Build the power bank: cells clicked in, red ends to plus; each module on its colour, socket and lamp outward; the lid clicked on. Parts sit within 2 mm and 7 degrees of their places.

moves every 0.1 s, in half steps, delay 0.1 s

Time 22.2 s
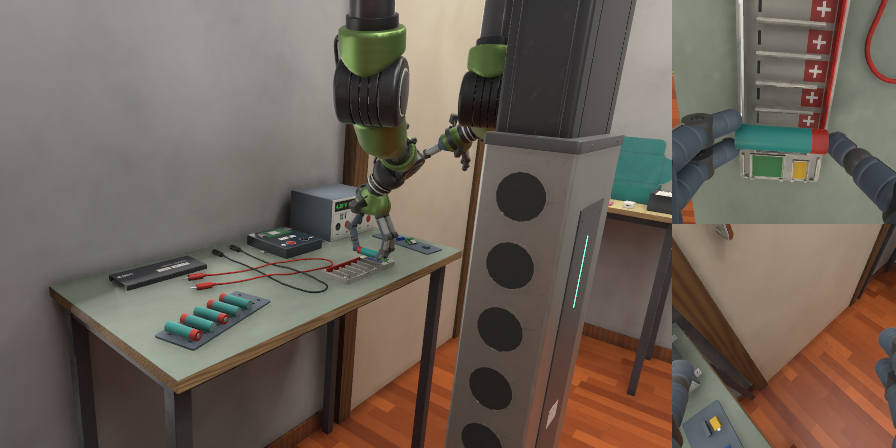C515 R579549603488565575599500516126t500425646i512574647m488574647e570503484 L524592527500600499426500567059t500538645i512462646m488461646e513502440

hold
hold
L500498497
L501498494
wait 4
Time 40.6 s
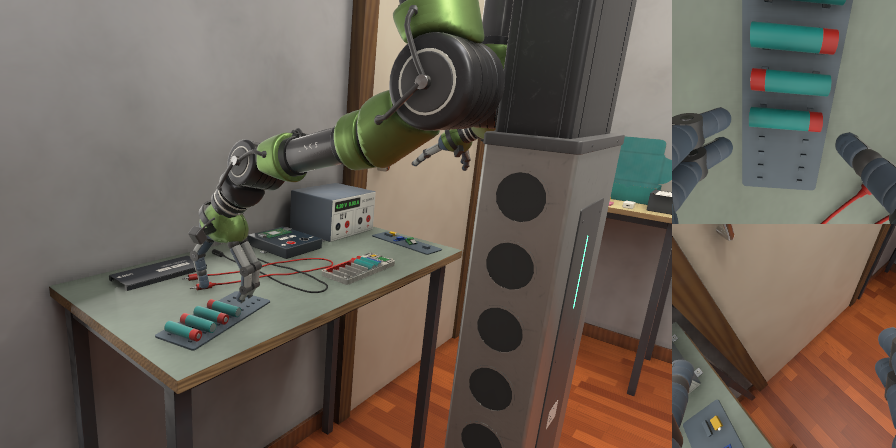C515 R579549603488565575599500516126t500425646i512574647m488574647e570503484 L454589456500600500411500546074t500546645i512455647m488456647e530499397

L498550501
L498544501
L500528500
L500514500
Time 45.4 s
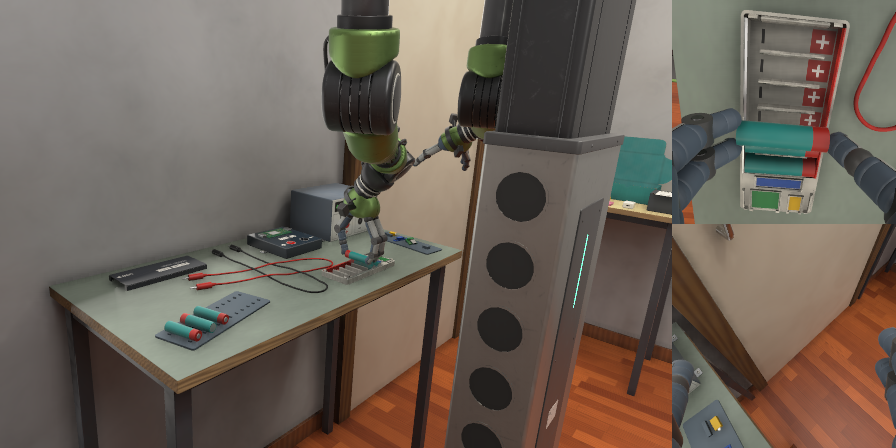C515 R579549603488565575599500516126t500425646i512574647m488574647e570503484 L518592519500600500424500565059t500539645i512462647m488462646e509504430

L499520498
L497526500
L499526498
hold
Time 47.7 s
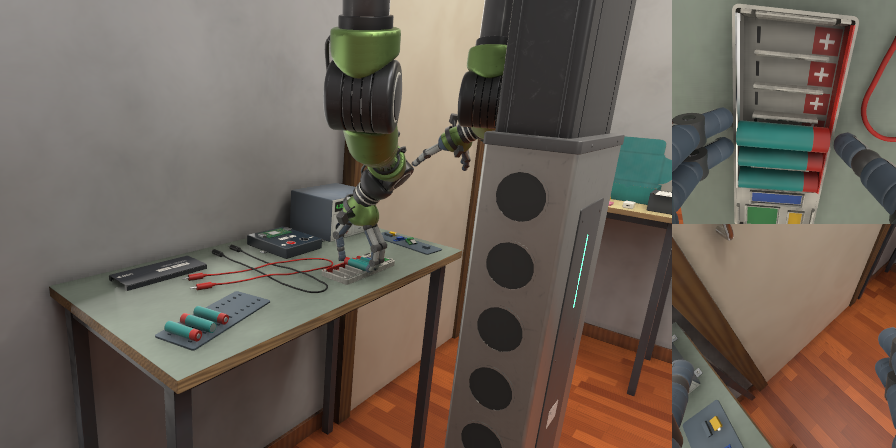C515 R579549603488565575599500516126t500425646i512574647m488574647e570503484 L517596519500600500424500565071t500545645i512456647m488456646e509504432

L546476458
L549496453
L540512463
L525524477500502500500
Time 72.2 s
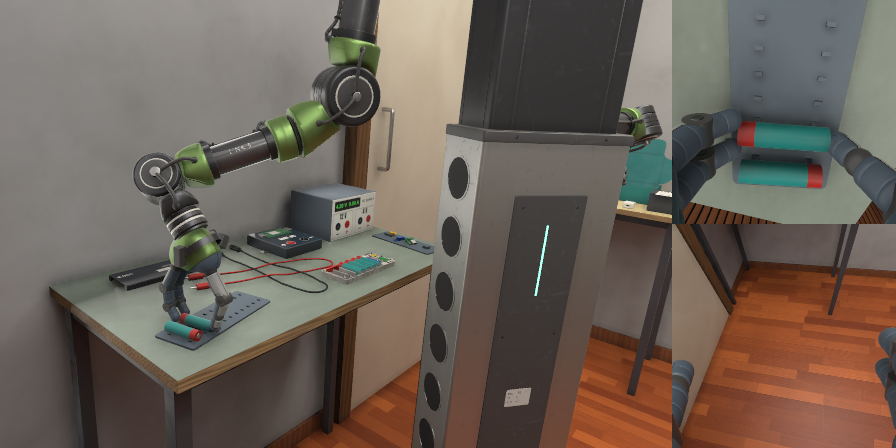C515 R681549584535565568589500455126t500425646i512574647m488574647e604503494 L446597441500600500589500454059t500539645i512462647m488462647e504505475

L496454552499504503500
L494468592499506504500
L499484620499508509500
L502492630500508513500
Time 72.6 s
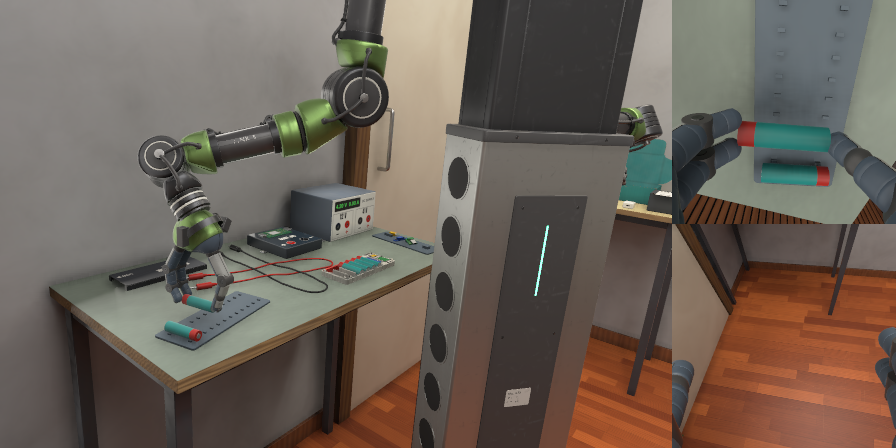C515 R681549584535564568589500455126t500425646i512574647m488574647e604503494 L445591448499600499588500453059t500539645i512462647m488462647e508505477

L517496633499508517500
L534498638503510522500
L558496643506512525500
L576494646510514526500
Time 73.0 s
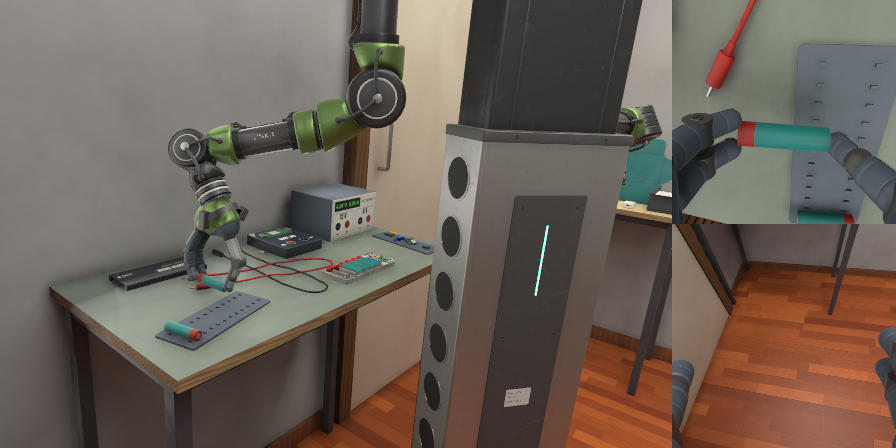C515 R680549584535565568589499455126t500425646i512574647m488574647e604503494 L447590471490599498585508448059t500539645i512462647m488462647e517505478

L586494649514514519500
L584496650516514510500
L581500648513512496500
L583504639508512485500
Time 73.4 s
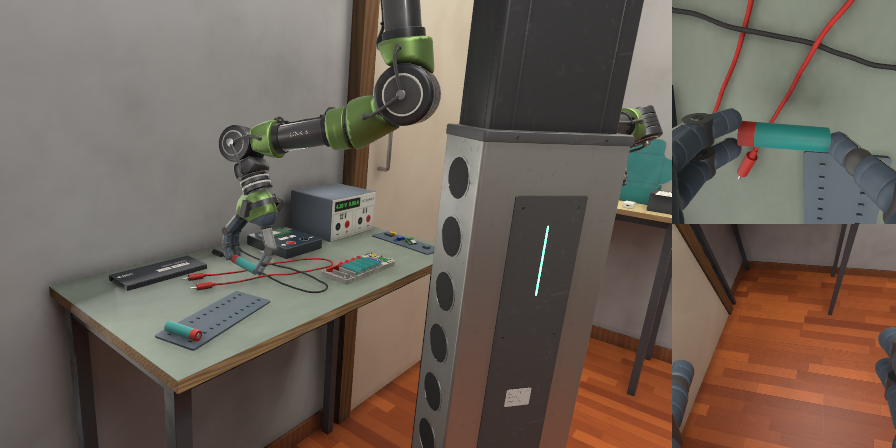C515 R681549584535565568589500455126t500425646i512574647m488574647e604503494 L458590492480598504580519443059t500539645i512462647m488462647e531503471

L601506619501512477500
L622508591495510472500
L645508552492510475500
L655506520489508480500
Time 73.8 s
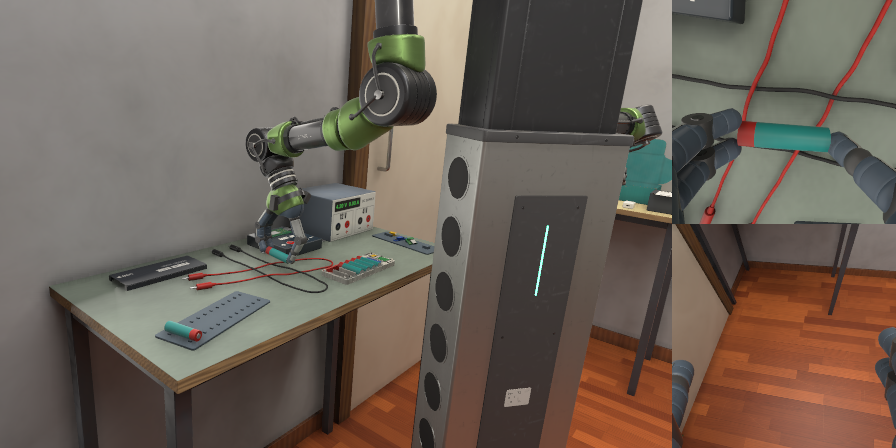C515 R680549584535565568589499455126t500425646i512574647m488574647e604503494 L476591513491599506578510438059t500539645i512462647m488462647e526503466

L659506491491506486500
L650504475493504490500
L627504472496504493500
L599502475
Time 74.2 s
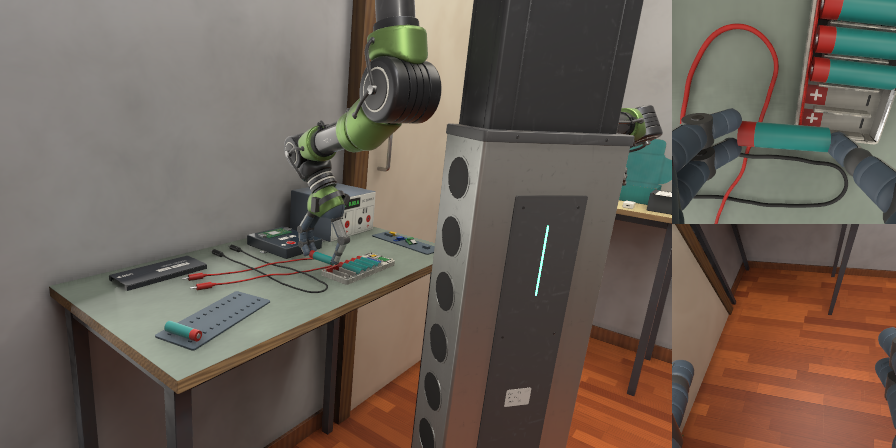C515 R681549584535565568589500455126t500425646i512574647m488574647e604503494 L500591513498600501576502435059t500539645i512462647m488462647e525502456

L562502484
L533500492
hold
hold
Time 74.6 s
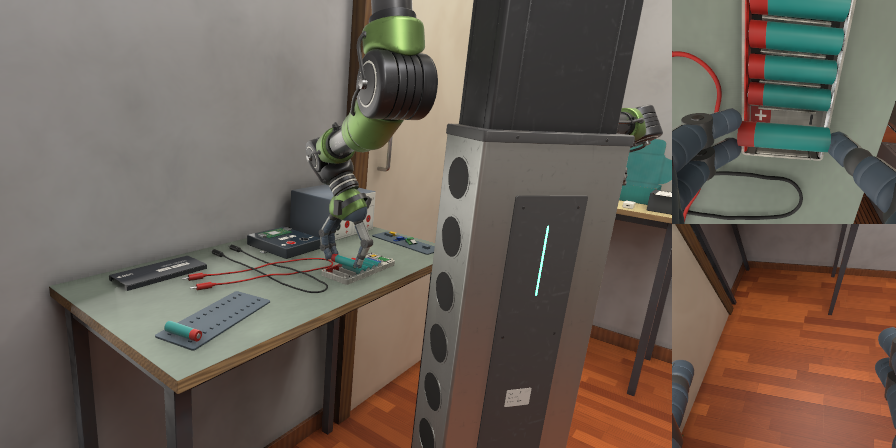C515 R681549584535565568589500455126t500425646i512574647m488574647e604503494 L510592511499600500575500434059t500539645i512462647m488462647e522500448

hold
hold
L499512498499500498500
L499522498
L499528498
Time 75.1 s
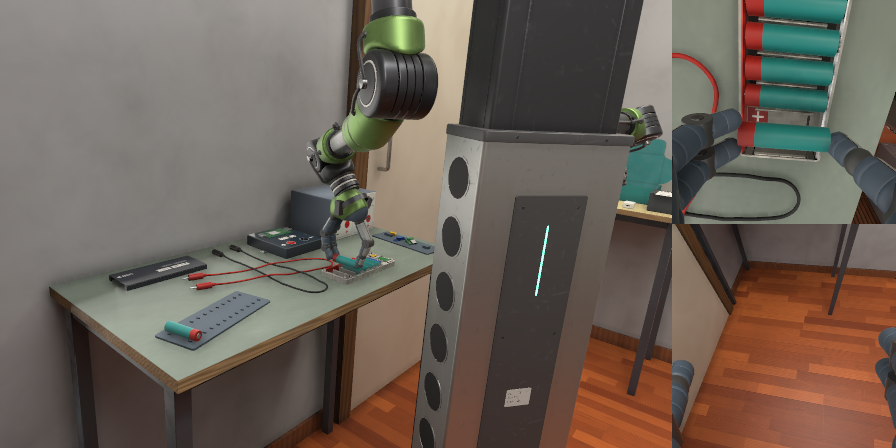C515 R681549584535565568589500455126t500425646i512574647m488574647e604503494 L510592511500600500575500434059t500539645i512462647m488462647e522500448

L499526498
L499518498
hold
hold
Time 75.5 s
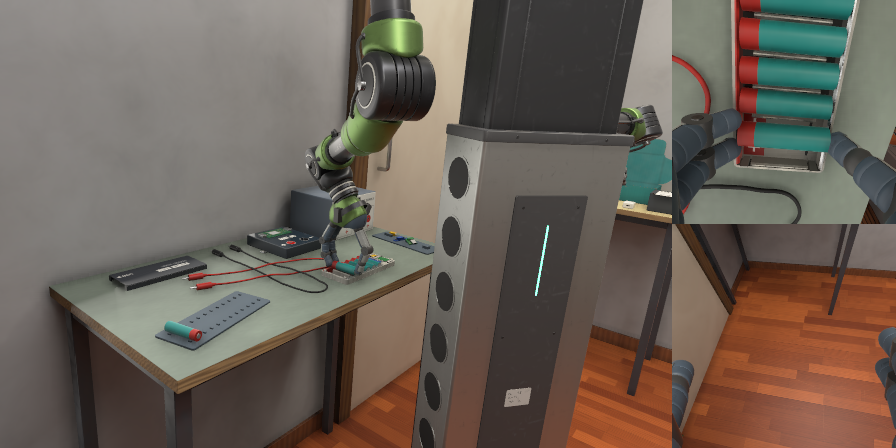C515 R681549584535565568589500455126t500425646i512574647m488574647e604503494 L510596510501600500575499434059t500538645i512462647m488462647e522500450

hold
Lt500493499i500505499m500506499
Lt500498500i500502500m500502500
Lt500501500i500499500m500499500
Lt500502500i500498500m500498500
Lt500503500i500497500m500497500
Lt500504500i500496500m500496500
Lt500505500i500495500m500495500
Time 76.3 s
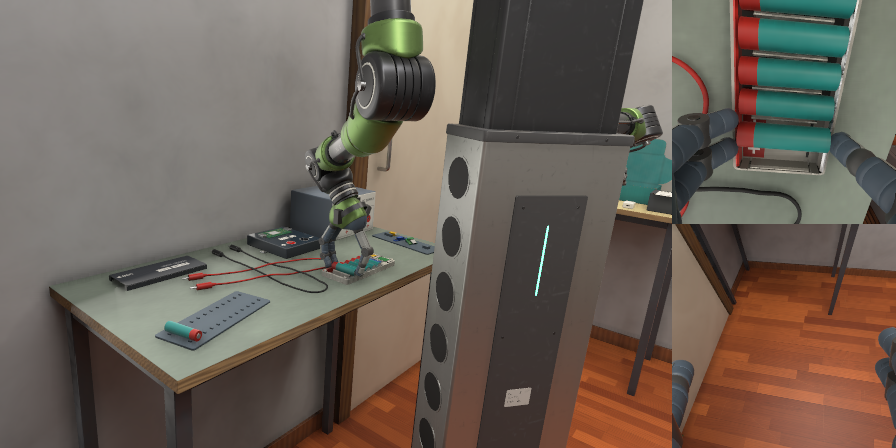C515 R681549584535565568589500455126t500425646i512574647m488574647e604503494 L510597510500600500575499434064t500541645i512459646m488459647e522501450

Li500497500m500497500
L500500500t500502500
hold
L498498501
L497480503
L490464509503500501500
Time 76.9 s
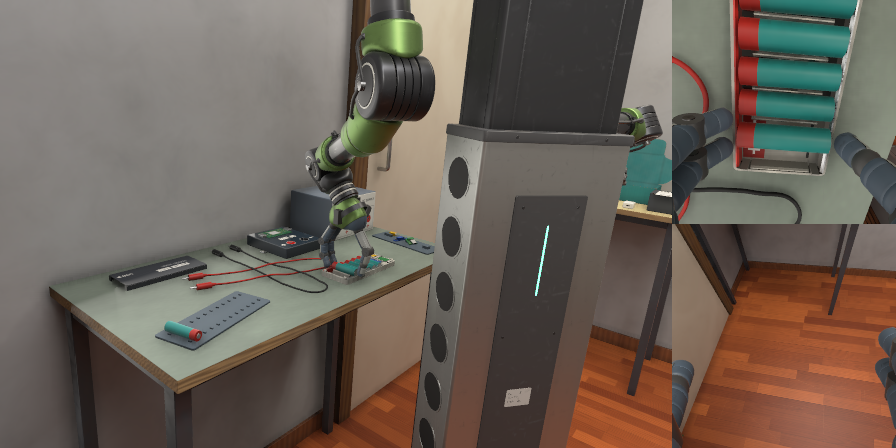C515 R681549584535565568589500455126t500425646i512574647m488574647e604503494 L510597510500600500575499434072t500545645i512456646m488456647e522501450

L472464524
L456476539503498503500
L453498542
L463514535500500500500
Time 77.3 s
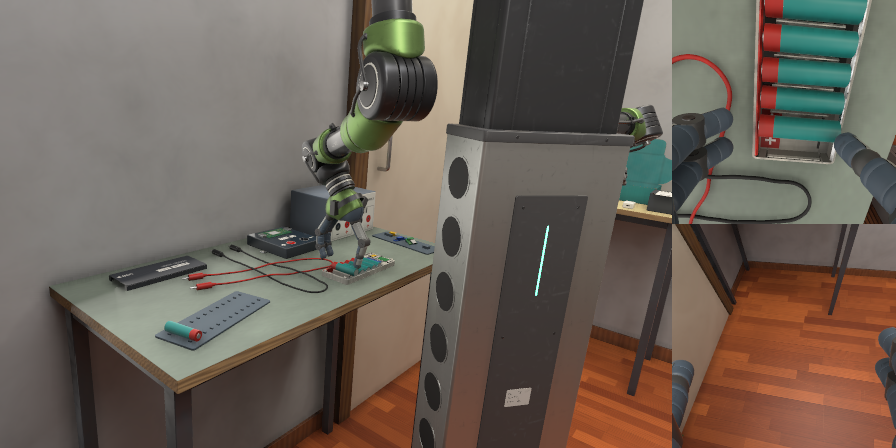C515 R681549584535565568589500455126t500425646i512574647m488574647e604503494 L507592513500600501575501434072t500545645i512456646m488456647e523501451

L477526520
L488530510497500499500
L495532504
L498534501t500496500
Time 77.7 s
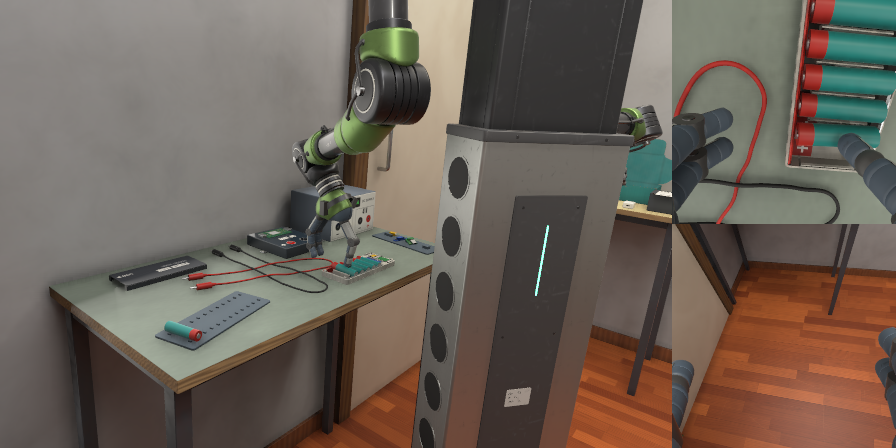C515 R681549584535565568589500455126t500425646i512574647m488574647e604503494 L502594518500600500576500435075t500548645i512456646m488456647e521503458

Lt500496501
L499528498t500495502
Lt500494502
hold
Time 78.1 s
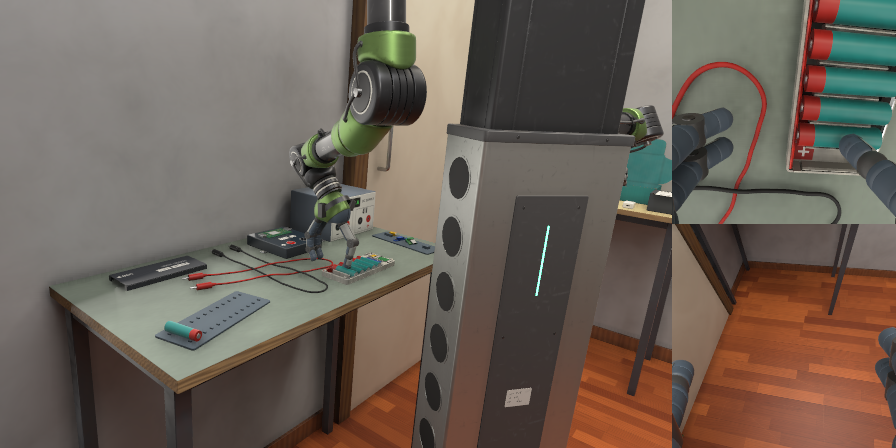C515 R681549584535565568589500455126t500425646i512574647m488574647e604503494 L502596518503600497575496435075t500548644i512456646m488456647e520503461

Lt500493503
Lt500492503
L499520498t500493503i500499500m500499500
L497500497t500493503
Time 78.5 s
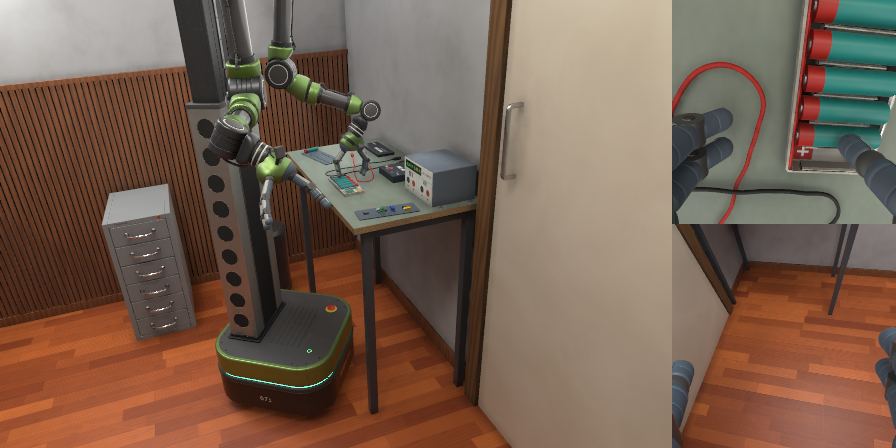C526 R472611491541565436416500446126t500425646i512574647m488574647e433565604 L506657679495600498405494468074t500548645i512456646m488456647e448565692

L498478514t500493502
L497470548505498486500t500492502
L495468590504494487500
L491476621505492486500t500502499
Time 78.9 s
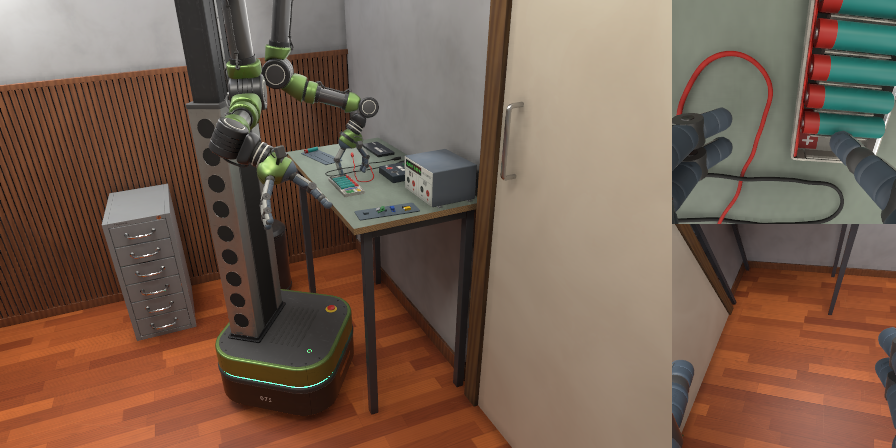C526 R472611491541565436416500446126t500425646i512574647m488574647e433565604 L506655681498600499405498468070t500542647i512456646m488455647e445565692

L489486638506492484500t500505498
L487494647512492484500
L483496654516490482500t500503499
L475496660523488483500
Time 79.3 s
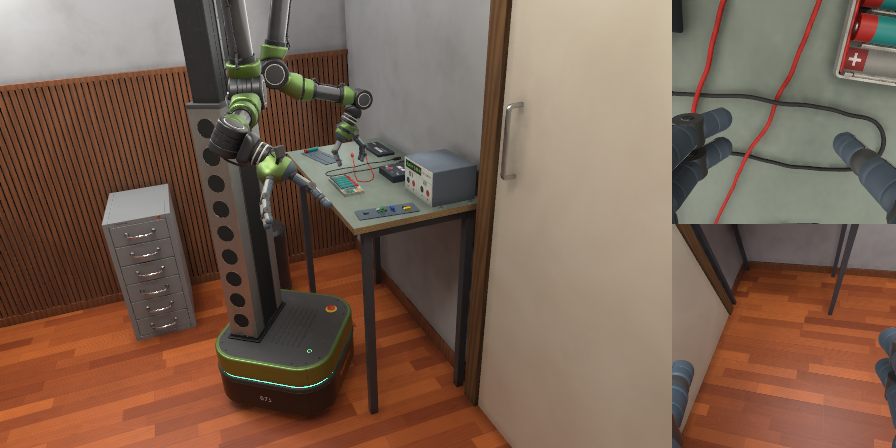C526 R472611491541565436416500446126t500425646i512574647m488574647e433565604 L505652704507600502407508463072t500545646i512456646m488455647e442564683

L468496665527488484500t500501500
L452498667526488491500
L438498665523488499500
L424498657510488509500
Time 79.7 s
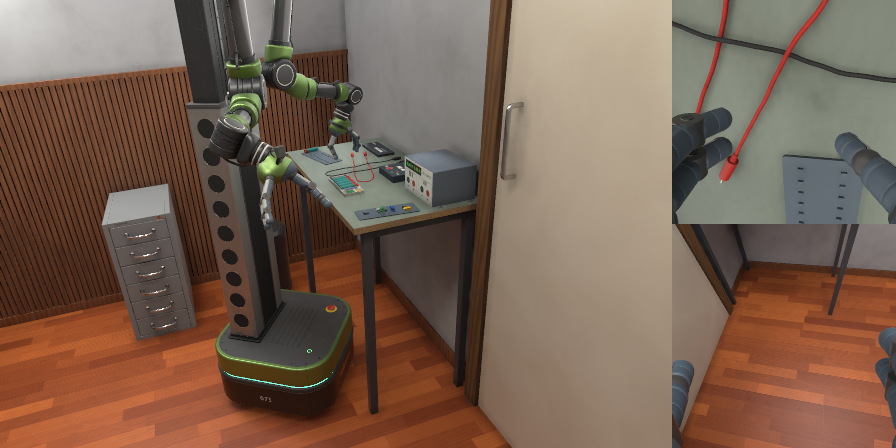C526 R472611491541565436416500446126t500425646i512574647m488574647e433565604 L500652729515598515411520459073t500546646i512456646m488455647e447564675

L410498648499488516500
L397498639488488519500
L385498631478488518500
L379496623475488516500
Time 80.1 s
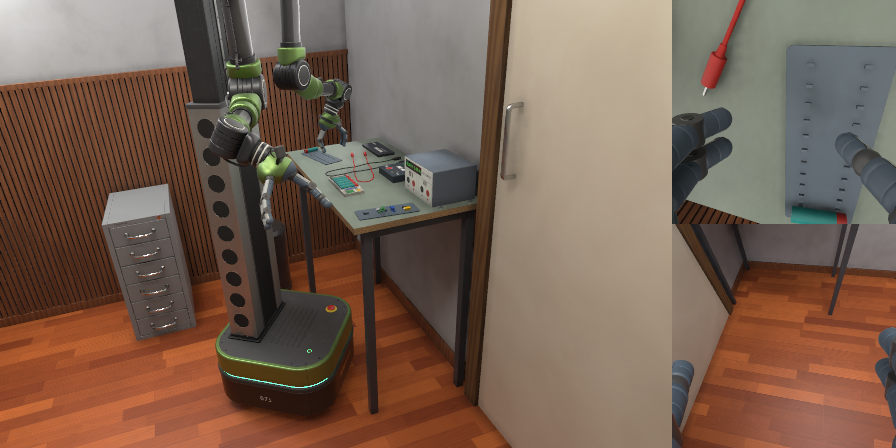C526 R472611491541565436416500446126t500425646i512574647m488574647e433565604 L486652752507599515413513453073t500546646i512456646m488455647e459566678

L377496613474488511500
L390496592479490508500
L412496571
L443496543493496505500
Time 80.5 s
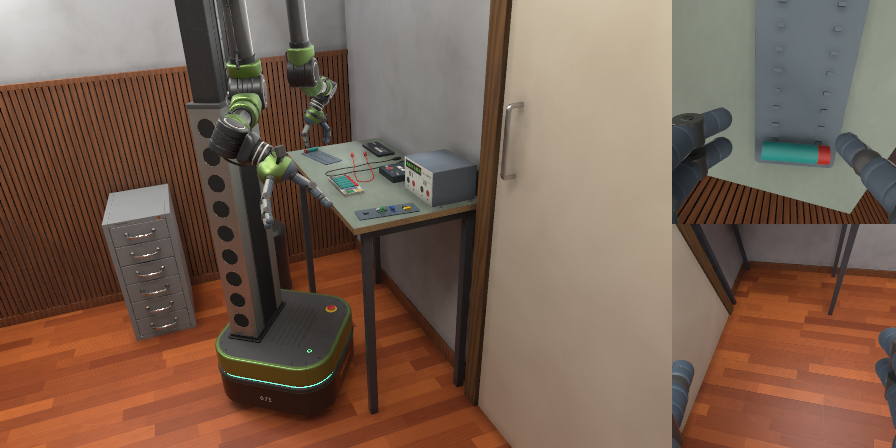C526 R472611492541564436416500446126t500425646i512574647m488574647e433565604 L468651769501600502415502447073t500546646i512456646m488455647e467567695

L470498521
hold
hold
hold
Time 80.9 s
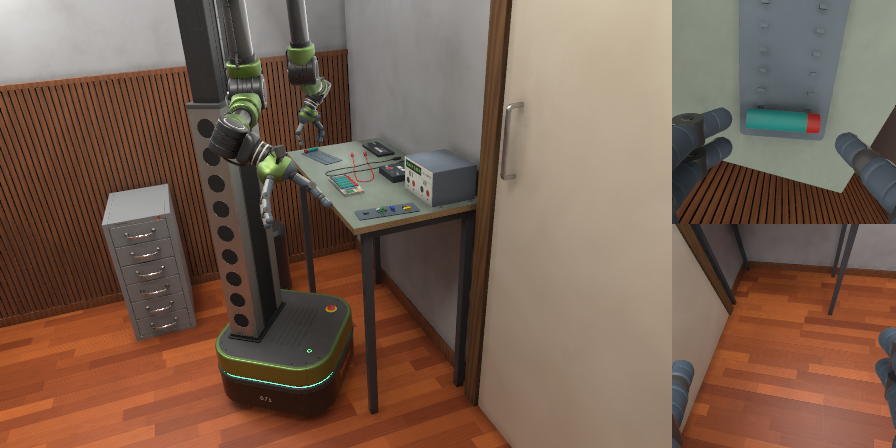C526 R472611492541564435416500446126t500425646i512574647m488574647e433565604 L463651773500600500416500446073t500546646i512456646m488455647e468566702

hold
L499520501
L500538503499498499500
L500548503
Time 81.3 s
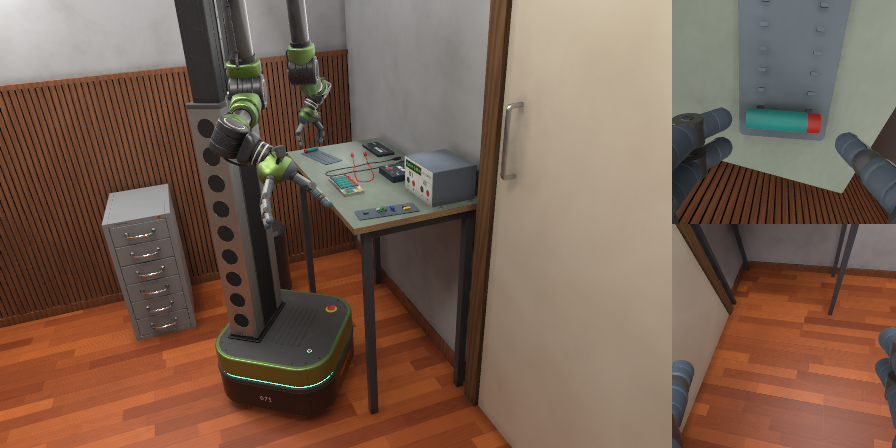C526 R472611492541564436416500446126t500425646i512574647m488574647e433565604 L463652773500600500416500446073t500546646i512456646m488455647e468566702

L500542500
L500528500
L499514499501500499500
hold
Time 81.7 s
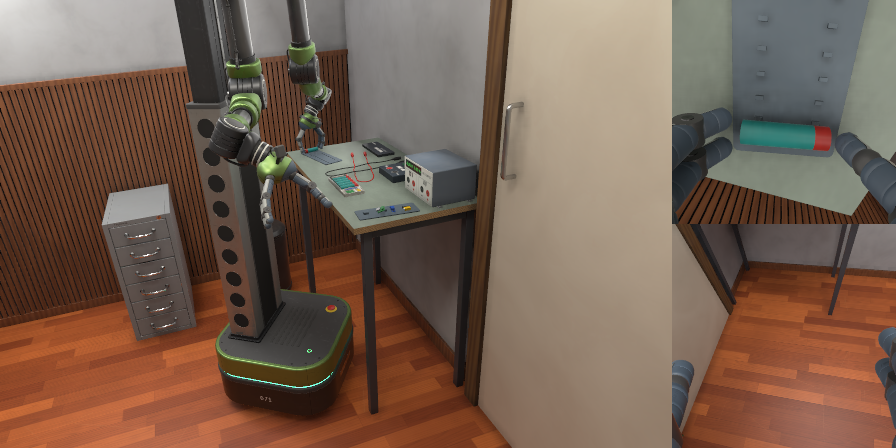C526 R472611492541564435416500446126t500425646i512574647m488574647e433565604 L463658773500600499416500446073t500546646i512456646m488455647e468566706

hold
hold
hold
Lt500495500i500505500m500505500
hold
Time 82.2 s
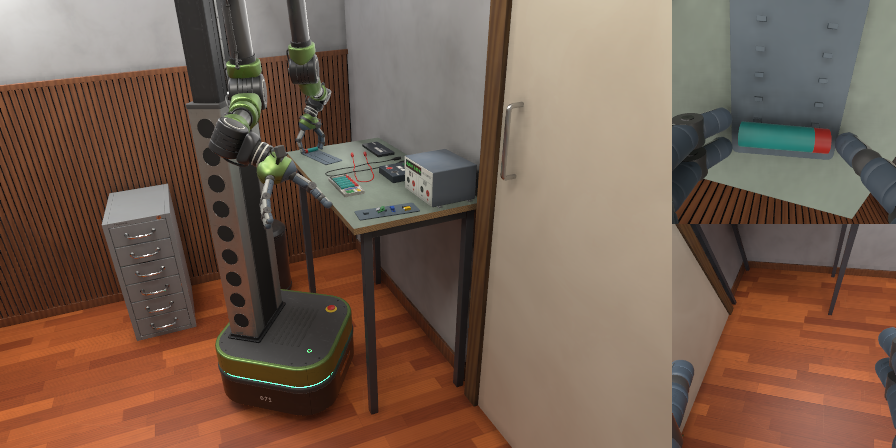C526 R472611492541564435416500446126t500425646i512574647m488574647e433565604 L463659773501600500416501446073t500546646i512456646m488455647e468566706

Li500505500m500505500
Lt500495500i500505500m500505500
Lt500495500i500505500m500505500
Lt500498500i500502500m500502500
Lt500495499i500503500m500504500
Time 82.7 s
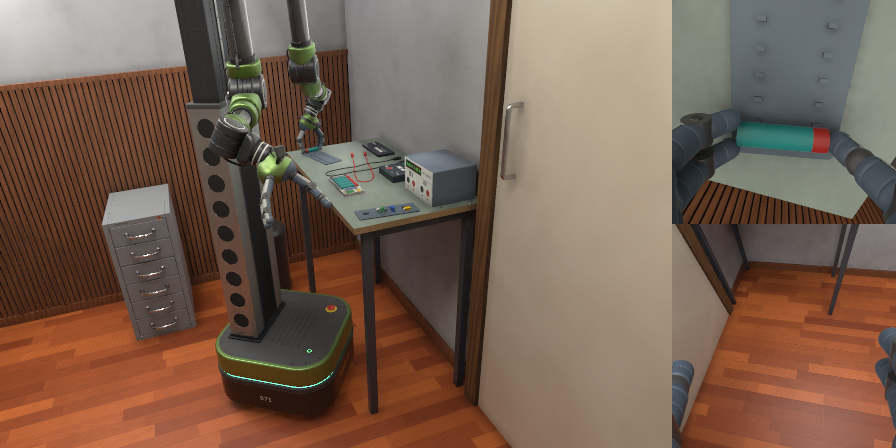C526 R472611492541564435416500446126t500425646i512574647m488574647e433565604 L463659773501600500416501446062t500540646i512461646m488461647e468566706

Lt500492498i500506499m500506499
Lt500491498
Lt500491499i500508499m500508499
hold
Lm500509499
hold
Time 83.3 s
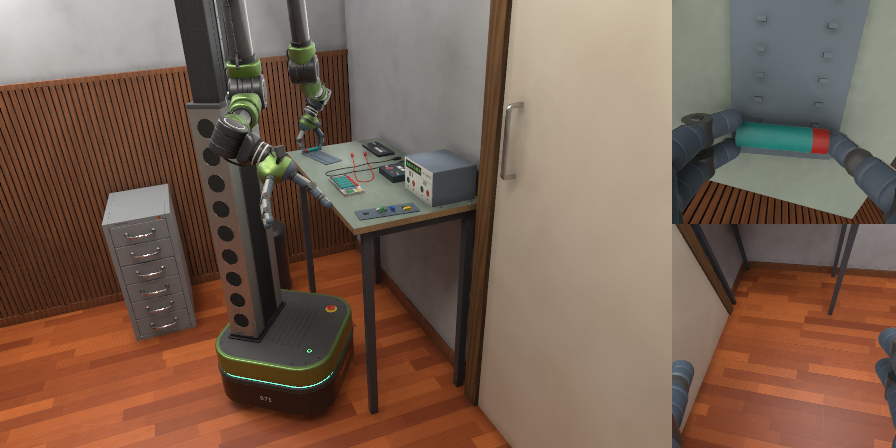C526 R472611492541564435416500446126t500425646i512574647m488574647e433565604 L463659773501600500416501446060t500539645i512462646m488461646e468566706

hold
L503474497501502501500
L509452487503504500500
L533452457511514499500
L560468425523524499500
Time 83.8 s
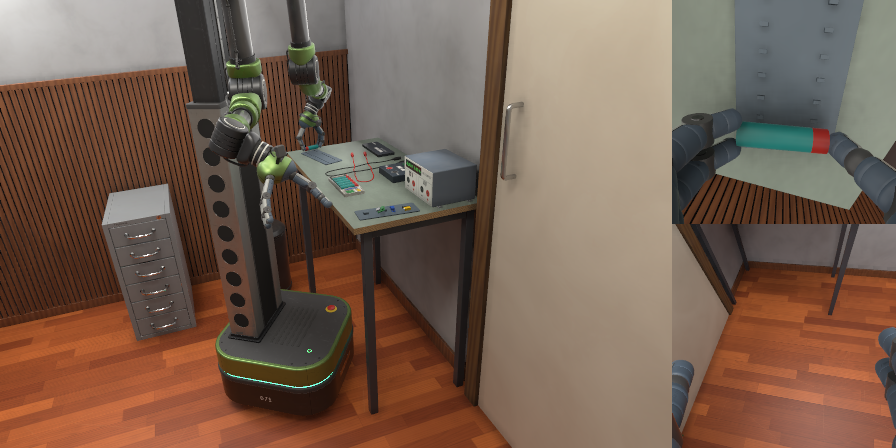C526 R472611492541564435416500446126t500425646i512574647m488574647e433565604 L464656773500600501416501446059t500539645i512462646m488462647e468566704

L586486395535536497500
L602492380542548495500
L615496378538562494500
L624498383524574494500
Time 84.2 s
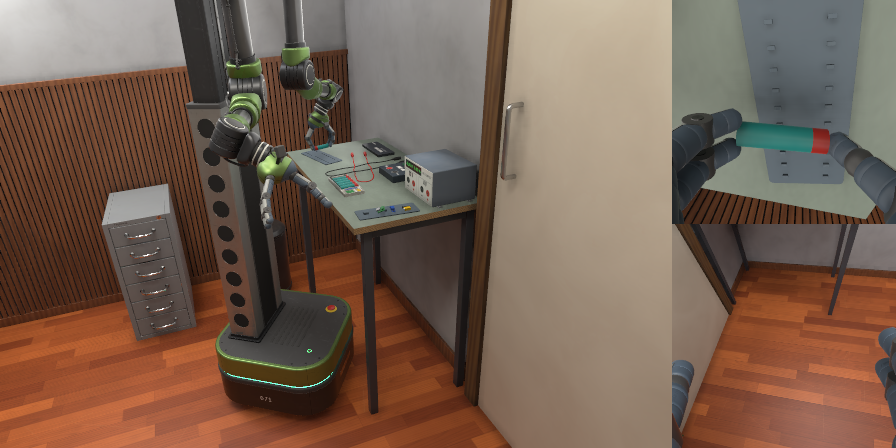C526 R472611492541565435416499446126t500425646i512574647m488574647e433565604 L477653758503598518407509465059t500539645i512462646m488462647e463567682

L632500398501582501500
L637502413482590511500
L643502424467600524500
L645504428459610533500
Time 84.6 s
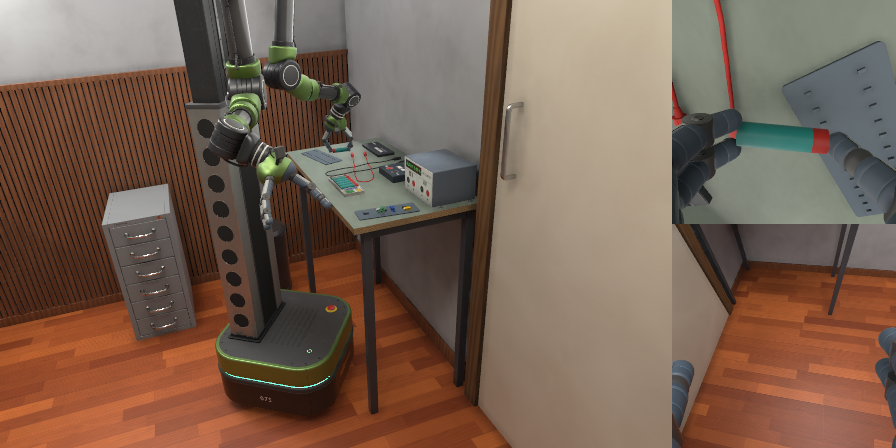C526 R472611491541565436416500446126t500425646i512574647m488574647e433565604 L495652743509598520400509503059t500539645i512462646m488462647e451565675

L639502426458620538500
L626502422462628536500
L599500414469636529500
L569500408474640517500
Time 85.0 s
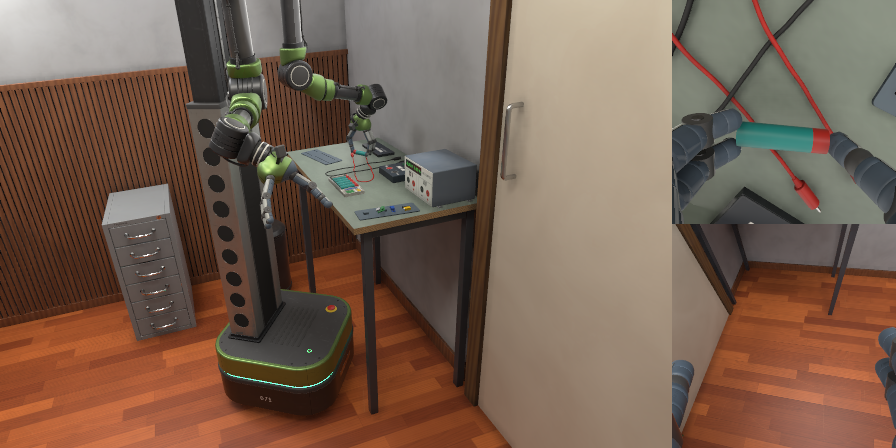C526 R473611492541565435416499446126t500425646i512574647m488574647e433565604 L519653729493600495426498567059t500539645i512462646m488462647e460567688

L529498402480642504500
L496498400485640492500
L460498395489638485500
L435500390492634479500
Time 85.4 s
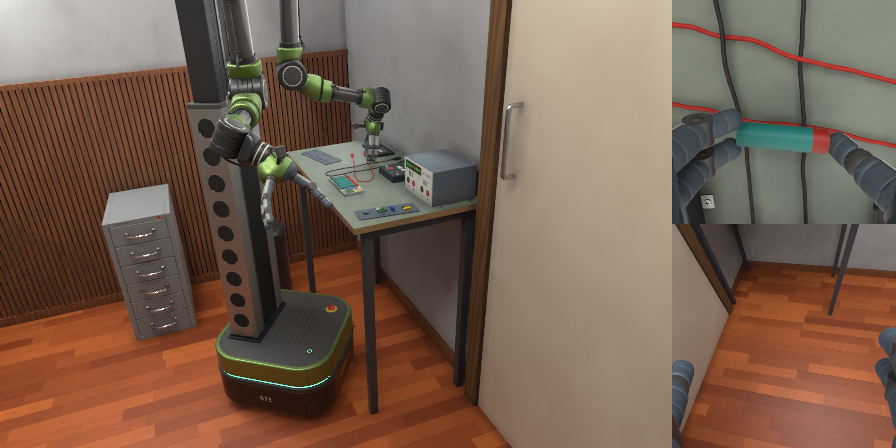C526 R473611491541565436416500446126t500425646i512574647m488574647e433565604 L524653714484599494493505600059t500539645i512462646m488462647e457567689

L410500387493632478500
L398500389495626479500
L398500401493610483500
L405500415494594489500
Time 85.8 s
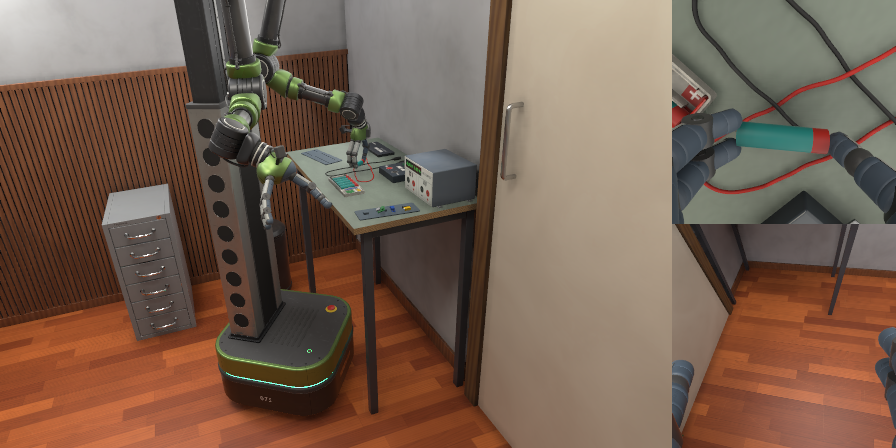C526 R472611491541565436416500446126t500425646i512574647m488574647e433565604 L511653696492600501560504580059t500539645i512462646m488462647e432560696

L414500425494580492500
L423502436495568493500
L432502444494560495500
L453502460496542496500
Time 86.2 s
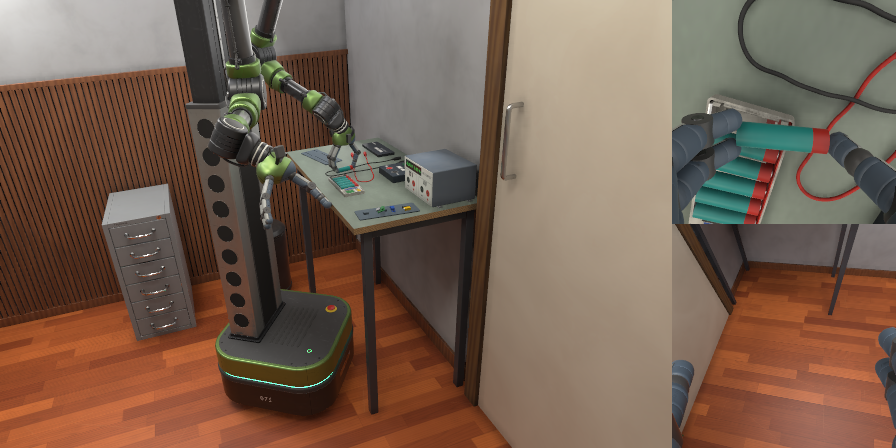C526 R472611491541564436416500446126t500425646i512574647m488574647e433565604 L499653686497600502587502550059t500539645i512462646m488462647e426553720

L472500477
hold
hold
hold
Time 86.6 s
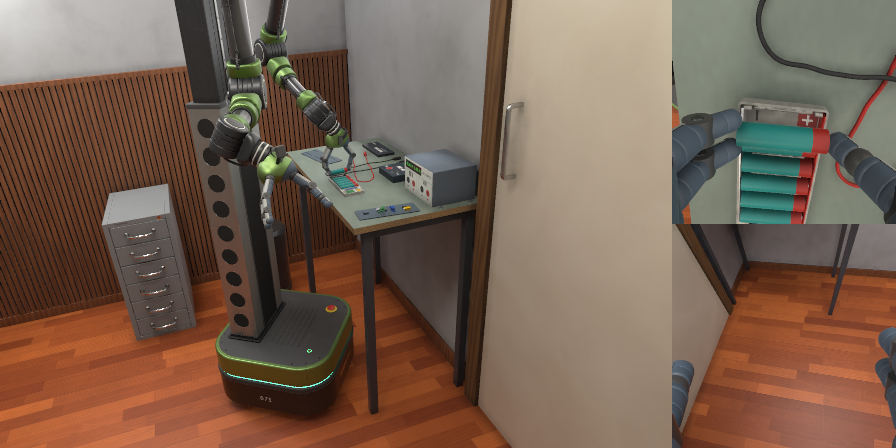C526 R472611492541564435416500446126t500425646i512574647m488574647e433565604 L494654681499600500594501533059t500539645i512462646m488462647e435551733

hold
L499510501
L499520504
L500528503500502500500
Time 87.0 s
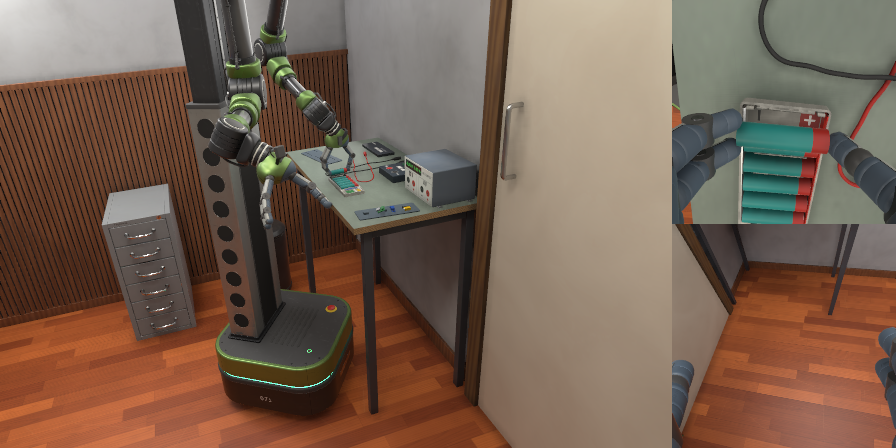C526 R472611492541565436416500446126t500425646i512574647m488574647e433565604 L493654681499600500594501533059t500539645i512462646m488462647e435551734

L499526501
L500518500
hold
L500504500
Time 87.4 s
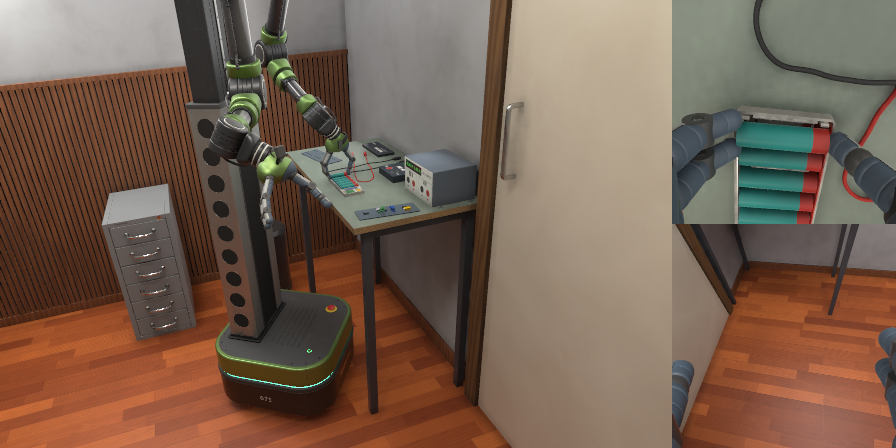C526 R472611492541565436416500446126t500425646i512574647m488574647e433565604 L493658681499600500595501533059t500539645i512462646m488462647e436552732

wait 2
Lt500493499i500506499m500506499
Lt500498500i500502500m500502500
Lt500501500i500499500m500499500
Lt500502500i500498500m500498500
Lt500503500i500497500m500497500
Lt500504500i500495500m500496500
Lt500504500m500496500
